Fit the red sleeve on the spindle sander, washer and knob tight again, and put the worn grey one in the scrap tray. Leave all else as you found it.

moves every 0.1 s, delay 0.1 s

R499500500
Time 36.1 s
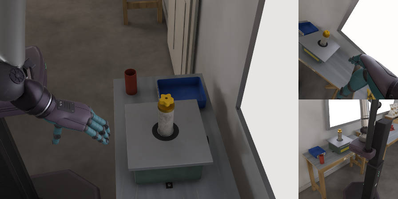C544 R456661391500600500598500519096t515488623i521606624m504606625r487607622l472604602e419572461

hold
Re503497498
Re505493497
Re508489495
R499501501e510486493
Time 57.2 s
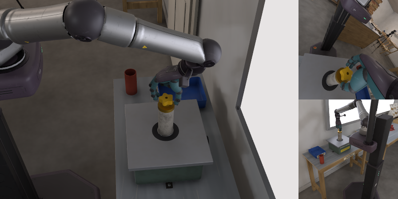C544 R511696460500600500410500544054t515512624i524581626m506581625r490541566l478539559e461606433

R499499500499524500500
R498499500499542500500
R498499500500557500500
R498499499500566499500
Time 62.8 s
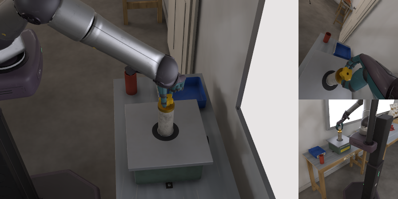C544 R511695460501600500516500599037t515519624i524570626m506571625r490542556l478542551e441586421

R499500500500434501500
R499500500500433501500
R499500500499435501500
R499500500499444501500
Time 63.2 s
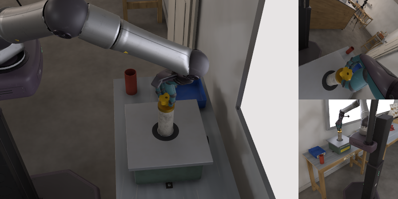C544 R511695460501600500442500582036t515519624i524571626m506571625r490542556l478542551e453598425

R500500500499457501500t501516497i499492498m500493498r500501500
R500500500499472501500t500505500i500498500m500498500r500501500
R499500500499485500500t500499500i500501500m500501500r500499500
R499500500500493500500t500497500i500503500m500503500r500499500
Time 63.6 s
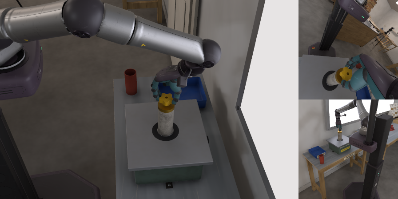C544 R511695459500600500411500546038t515519625i524572626m506572626r490543556l478542551e460604434

Rt500495500i500506500m500505500
R499500501500499500500t500492500i500510500m500509500r500499502l500499501
Rt500496500i500507500m500507500r500499506l501498505
Ri499503500m500503500r500499505l500498504
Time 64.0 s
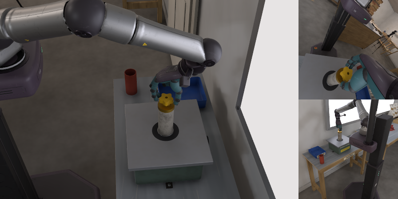C544 R511695459500600500410500543053t515512625i524580626m506580626r490541557l478541552e461604435

Rt500501500r499501505l501498504
R499499500500504500500r500500505l501498503
R499499500500511500500
R499499500500526499500r500500502l500500502
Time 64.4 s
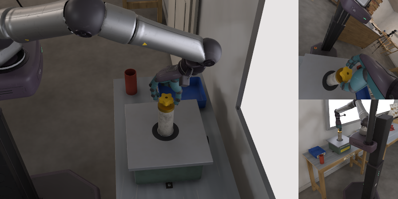C544 R511695459500600500410500545054t515512625i523582626m506581626r490541564l479538557e461604435

R499499500500544499500r500500501
R499499500500559499500
R499498500501567500500l500501501
R499498500501569500500
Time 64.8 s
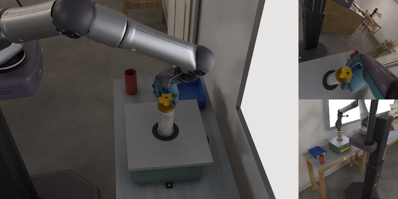C544 R511695460500600499443501582054t515513625i523582626m506581626r490540566l479538559e456600428

R499498500501570499500
R498498500501570499500
R498499499501570499500
R498499499501570499500
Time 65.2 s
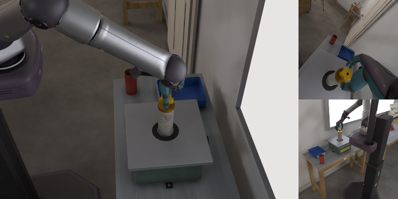C544 R511695460500600499509501600054t515513625i523582626m506581626r490540566l479539559e443589421

R499499499500570499500
R498499499500570500500
R498499499500570500500
R498499499500570499500e506472552
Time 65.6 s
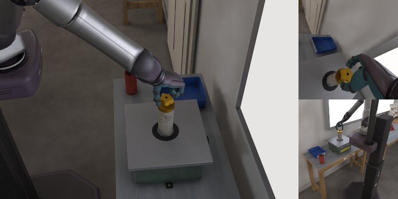C544 R511695460499600500584500555054t515513625i523582626m506581626r490540566l479539559e435578424

R498499499499570499500e513475565
R498498499499570499500e517482570
R498498498498570500500e519491564
R498498498498570500500
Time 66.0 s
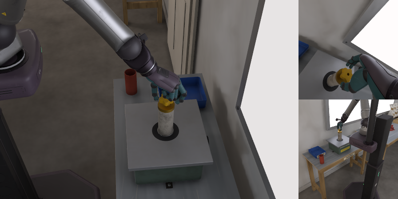C544 R512695460500600502597500477054t515513625i523582626m506581626r490540566l479539559e438570443

R496499499499570501500
R495500501499570501500
R495500501500569501500
R496500502500569501500
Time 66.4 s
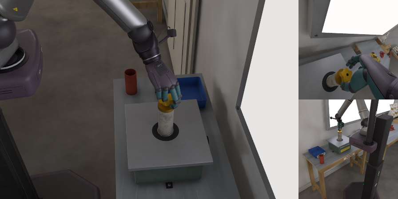C544 R512695459501600500551500414054t515513625i523582626m506581626r490540566l479539559e445571457

R497500502500569501500
R498500503500570501500
R498500502501570501500
R498500502501569501500
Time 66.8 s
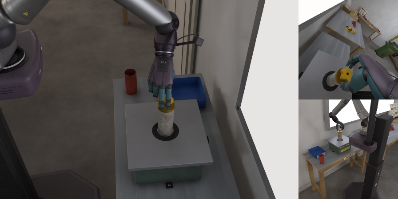C544 R511695459501600500474500404054t515513625i523582626m506581626r490540566l479539559e455581461

R499500501501569501500t500501500i500499500m500498500
R499499500501561501500t500505500i500495500m500494500e518533483
R500499500500547501500e512528476
R499499500500529501500t500505500i500494500m500494500
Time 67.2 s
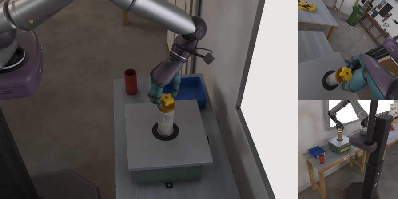C544 R511695460501600500415500448048t515515625i523578626m506577626r490540566l479539559e462592459

Rt500504500i500493500m500494500
R499500500501497500500t500504500i500493500m500494500
R499500500501482500500t500499499i500493499m500499499
R499499500500466499500t500506499i500496499m500497499
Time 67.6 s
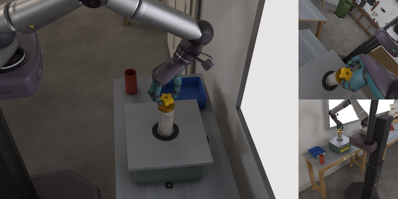C544 R511695459500600500408500460039t515518625i523572626m506572626r490540566l479539559e464596454

R500499500500451499500t501514498i500493498m500494498r500500497l500500498
R500499500500440500500t501522496i499490498m500490497l501500497
R500499500500435500500r500500497
R500499500499433500500t501521495i499487497m500489496r500500497l501501497e478467506
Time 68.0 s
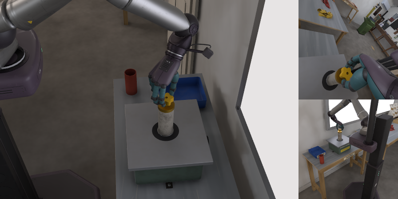C544 R511695459500600500443500418037t515520624i524572626m506571625r490540563l479539557e461590456

R500499500499433500500m500489497
R500499500499433500500r500500497l500500498
R499499500500434500500t503520495r500500497l500500498
R499499501500434500500
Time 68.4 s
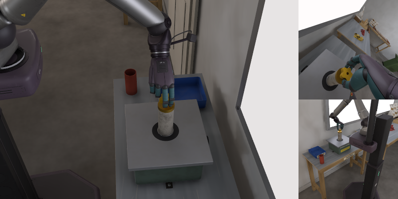C544 R511695459500600500517500402036t514520624i524571626m506571625r491540560l479540554e453579457

R499499501500433500500t504521495i498489497r499501497l500501498
R499499501500433500500
R499499501500433500500
R498499502501433500500m500491497r500501499l500501499
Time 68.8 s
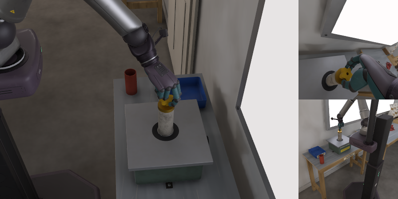C544 R511695459500600499581500442036t515519624i523570625m506570625r490541557l479541552e444571451

R498499502501433500500
R497499502501433500500
R497499501500433500500
R497499501500433500500e492525448
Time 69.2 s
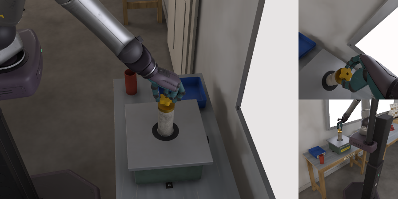C544 R511695459500600500599500515036t515519624i523570625m506570625r490542556l478542551e437570438

R497499500500433500500
R497499500501434500500e510531471
R497499500501434500500
R497500500501434500500
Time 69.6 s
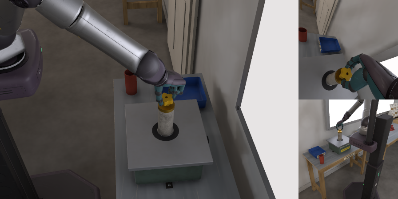C544 R511695460500600499567501574036t516519624i523571625m506570625r490542556l478542551e436579424

R497500500501433501500
R497500500500433501500
R497500500500433501500
R498500499500434501500
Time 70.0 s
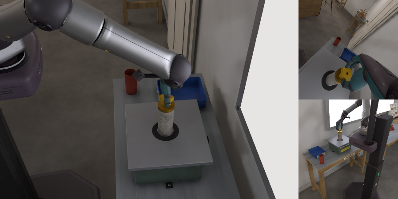C544 R511695460501600500487500599036t516519624i523571625m506570625r490542556l478542551e445591421

R498500499499434501500
R498500499499440501500
R498499499499450501500t500520496i499489498r500501500
R499499499499465501500t500510498i500495499m500496498
